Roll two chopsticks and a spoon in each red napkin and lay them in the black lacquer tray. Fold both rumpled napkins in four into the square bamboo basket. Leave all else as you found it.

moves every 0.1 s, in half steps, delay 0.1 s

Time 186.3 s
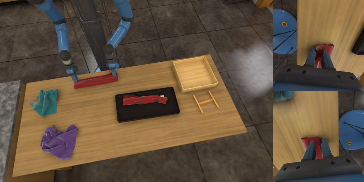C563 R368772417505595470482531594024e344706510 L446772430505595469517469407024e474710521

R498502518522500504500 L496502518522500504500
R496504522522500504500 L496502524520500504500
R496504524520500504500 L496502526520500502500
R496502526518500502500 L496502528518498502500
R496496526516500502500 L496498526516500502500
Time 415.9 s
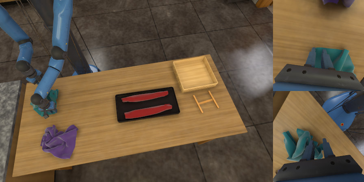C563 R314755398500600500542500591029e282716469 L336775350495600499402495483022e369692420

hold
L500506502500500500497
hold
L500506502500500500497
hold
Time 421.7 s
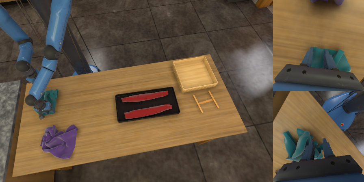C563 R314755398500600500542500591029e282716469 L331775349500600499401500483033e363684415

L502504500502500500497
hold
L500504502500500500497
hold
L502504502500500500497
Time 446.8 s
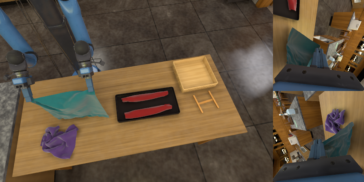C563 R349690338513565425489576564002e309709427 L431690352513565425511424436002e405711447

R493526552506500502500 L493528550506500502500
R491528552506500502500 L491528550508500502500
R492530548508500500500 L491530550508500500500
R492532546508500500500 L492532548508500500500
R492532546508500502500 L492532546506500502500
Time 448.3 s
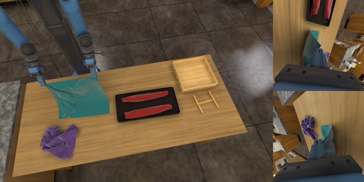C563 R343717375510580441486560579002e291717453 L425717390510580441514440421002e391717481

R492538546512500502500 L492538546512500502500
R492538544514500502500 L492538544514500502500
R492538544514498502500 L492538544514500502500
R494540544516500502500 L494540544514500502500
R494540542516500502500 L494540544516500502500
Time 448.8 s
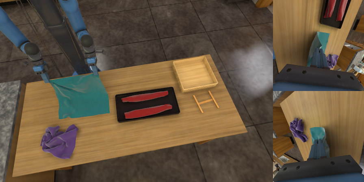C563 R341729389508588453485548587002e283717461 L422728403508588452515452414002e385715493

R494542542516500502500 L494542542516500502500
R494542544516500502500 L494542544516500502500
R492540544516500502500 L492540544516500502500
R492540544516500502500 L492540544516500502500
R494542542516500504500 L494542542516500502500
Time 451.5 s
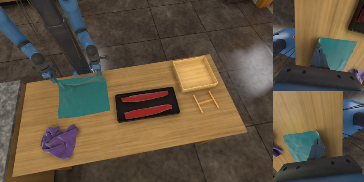C563 R340749397503599483483517597002e284717460 L423750413503598483517482403002e386715491

R513488444496500500500 L515490446496500498500
R513490442496500500500 L515492446
R513492442496500498500 L515494446498500500500
R513498444 L515498448
R513504444500500500500 L513504450
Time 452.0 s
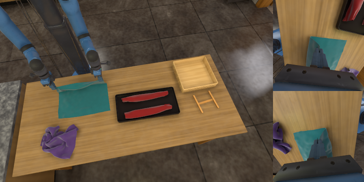C563 R343747383504598481483520597002e292717452 L427748400503598481517480403002e392717481

R513510446504500502500 L513510450504500500500
R513516448506500502500 L513516450506500500500
R511518446506500500500 L513518450506500502500
R511520446506500500500 L512520452506500502500
R510522452508500500500 L510520454506500500500
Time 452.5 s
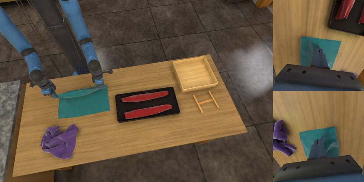C563 R347751368503599485483515597002e299714441 L430752386502599485517485403002e398716467

R510524456508500502500 L510524458506500500500
R508526460506500502500 L508526462508500502500
R508530464506500500500 L508530462508500502500
R506532464506500500500 L508530464506500500500
R506532464506500502500 L508530466506500500500
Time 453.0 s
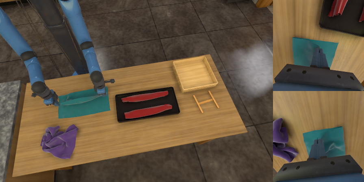C563 R349759356501600492483508598002e306710429 L433760375501600493517493402002e403713454

R506530468506500502500 L508530470506500500500
R506530472506500500500 L506528472506500500500
R504528476504500500500 L504526476504500502500
R502524480502500500500 L504524480502500502500
R504522482502500500500 L504522482502500500500
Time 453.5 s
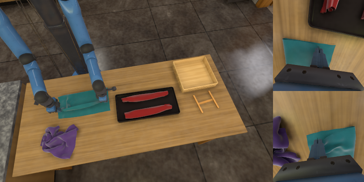C563 R351768348500600498483502598002e310704418 L435768366500600498517498401002e407708442

R504522482502500500500 L502520484502500500500
R502516488502500500500 L502516488502500500500
R500510492502500500500 L502510492
L500504496
hold
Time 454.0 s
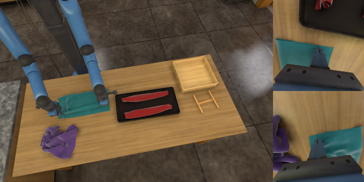C563 R352772345500600500483500599002e312702414 L436772363500600500517500401002e408706438

hold
hold
R500494506 L500494504
R498486514500498500500 L498488508
R494476526500494500500 L498482514
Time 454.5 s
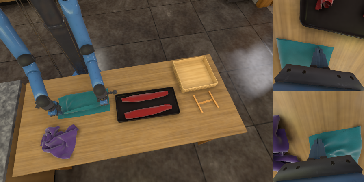C563 R351771345500600500483500598002e312702414 L436772364500600500517500401002e408707439

R492466536500494500500 L496474520
R492460542500494500500 L494468522
R490460544502492500500 L494468524
R490462544502492500500 L496470524502500500500
R492466546502492500500 L494474526
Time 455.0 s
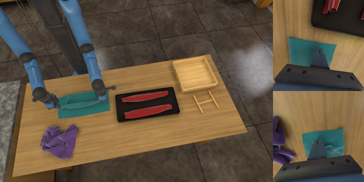C563 R349760357501600500476501597002e307709425 L434763370500600499517499401002e406710445

R490470548502492502500 L494476526
R487472550500492502500 L494478528
R489474552500490500500 L494478526
R490478548502490500500 L494482526
R494490528502490500500
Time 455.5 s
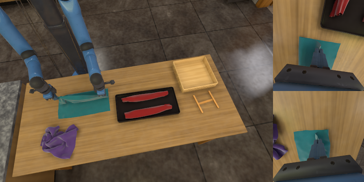C563 R346753370500600500468500595002e302713435 L432757377500600500517500401002e404712451

R498504504500488500500 L500502502
R502518478500486500500 L504514486
R504530460500486500500 L506522474
R506534452500486500500 L508526470
R506532452500486500500 L508526470
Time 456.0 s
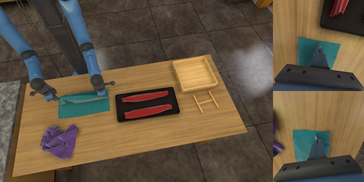C563 R346757366500600500457500590002e303712433 L433761374500600500517500401002e404711449

R506528458500488500500 L506524476
R504528466498488500500 L504520478
R502526472498490500500 L504520482
R502524476500494500500 L504518484
R504524478500494500500 L504520486
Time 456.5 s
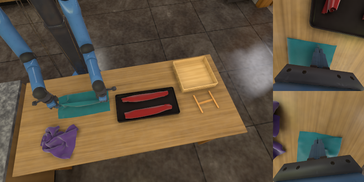C563 R348766355500600501448499585002e307708423 L435768368500600500517500401002e407708442

R504524478498494500500 L504520484
R504524478498494500500 L504518484
R502522480500494500500 L502516488
R502516486 L502512490
R500508492 L502506494
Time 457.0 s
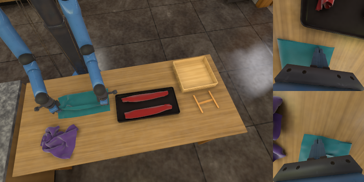C563 R349772349500600500443499582002e310705418 L436773364500600500517500401002e408706438

R500504496 L500502498
L500500500
hold
R500498502500498500500
hold
hold
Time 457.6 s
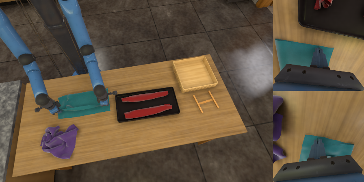C563 R349773349500600500443500582002e310705418 L436773363500600500517500401002e408706438

R498500500500500500514 L500500500500500500514
hold
hold
hold
hold
hold
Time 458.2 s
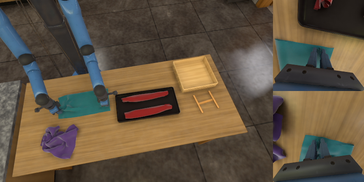C563 R349773349500600500443500582016e310705418 L436773363500600500517500401016e408706438

hold
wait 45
R502500496500504500500 L500500498
R504502492500508500500 L500502492
R506504484500514500500 L500504486
R506506480500518500500 L502504480
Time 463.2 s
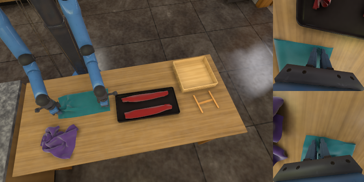C563 R349773348500600500446500584016e310704417 L436774362500600500517500401016e408706437

R504504474500516498500 L502502476
R504500472500514500500 L502500474
R504498470498512500500 L504500472
R506500472498512500500 L504500472
R506500472500512500500 L502498474
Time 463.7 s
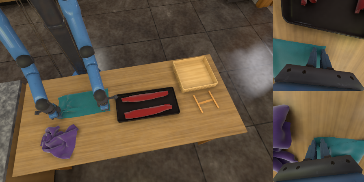C563 R351774340500600500459500591016e313699410 L437774355500600500517500401016e410701430

R504498474500510500500 L502498478
R502498482500508500500 L502498482
R502498488500506500500 L502498488
hold
hold
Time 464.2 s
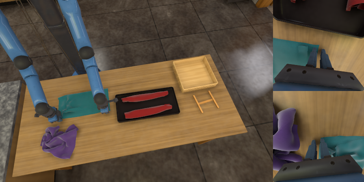C563 R352774335500600500466500594016e316692403 L438774350500600500517500401016e412696423

hold
L500500500
L500500500
R500492500 L500492500
R498480502500502500500 L498484502
R498466506500504500500 L496474506
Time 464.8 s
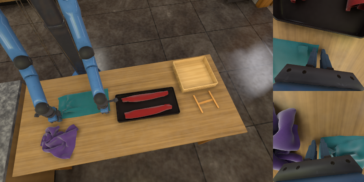C563 R352773335500600500466500594016e316693404 L438773350500600500517500401016e412697424

R500456512500504500500 L496466510
R506456520500506500500 L494466516
R512462528500508500500 L490472522
R520470538500508500500 L488482528
R524478546500508500500 L486488534
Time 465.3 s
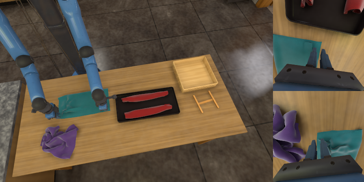C563 R353763339500600500471500596016e314698409 L436766353500600500517500401016e410701429

R526482548500510500500 L486490536
R525482550502510500500 L486492536
R524484548502510500500 L486492536
R522486544500508500500 L486492534
R518488532500506500500 L488494524
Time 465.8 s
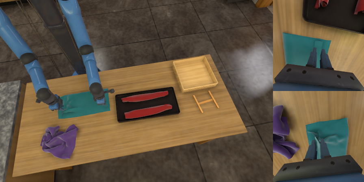C563 R360757353500600500481500598016e314704419 L432763364500600500517500401016e406708441

R510492522 L492496514
L498498508
R502500502 L500500502
hold
hold
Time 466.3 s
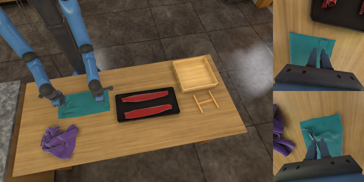C563 R362756357500600500482500598016e314705421 L430762367500600500517500401016e405709442

R498500498500496500512 L494500500500500500495
R496500494500490500500 L486498500
R492500488500480500500 L476498498
R490502484500474500500 L468500496500500500497
R488504482500470500500 L462500496
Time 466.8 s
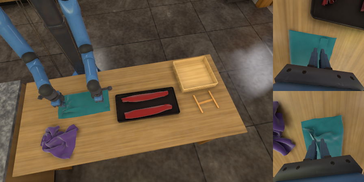C563 R361756356500600500474500597020e314704420 L428762366500600500517500401011e404709443

R488506482500466500500 L460500496500500500497
R488504482500466500500 L458500498
R488504482500466500500 L460498498
R490504482500466500500 L460498496
R490506482500468500500 L458500496
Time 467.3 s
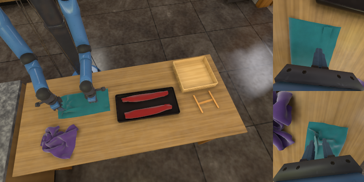C563 R358758350500600500443500582028e314702416 L416762365500600500517500401000e400710443

R490510482498468500500 L456502496
R490514482500466500500 L454504498
R492518484500468500500 L454506498
R494520484500470500500 L456506498
R496518488498478500500 L466506500
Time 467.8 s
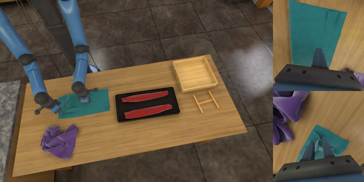C563 R356762345500600500421500561028e314700413 L403763364500600500517500401000e396710443

R498512494498486500500 L478504500
L490502500
R500500500
hold
hold
R500502500500498500500
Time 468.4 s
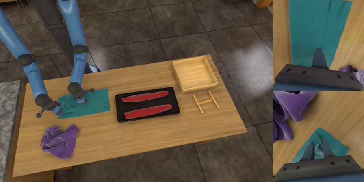C563 R355764344500600500415500553028e314700412 L399764364500600500517500401000e395710443

R500508500500496500500
R502514498500494500500
R502518498500494500500
R502520500500492500500
R502522500500490500500
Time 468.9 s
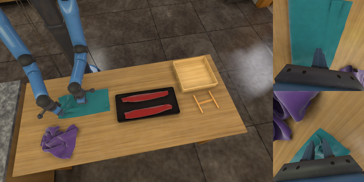C563 R355768343500600500413500549028e315699412 L399764364500600500517500401000e395710443

R502522498500492500500
R502522498500492500500
R500516500
R500508500500496498500
R500504500
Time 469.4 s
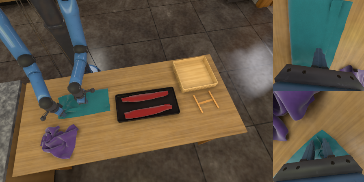C563 R356773343500600500410500543028e316698410 L399764364500600500517500401000e395710443

hold
hold
R500498500
hold
hold
R500500500500500500497
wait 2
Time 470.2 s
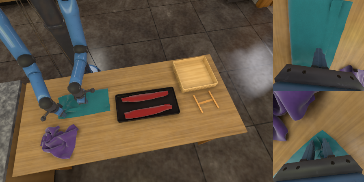C563 R356773343500600500409500542025e315698410 L399764364500600500517500401000e395710443

R500498500500500500497
hold
R500500500500500500497
hold
R500500500500500500497
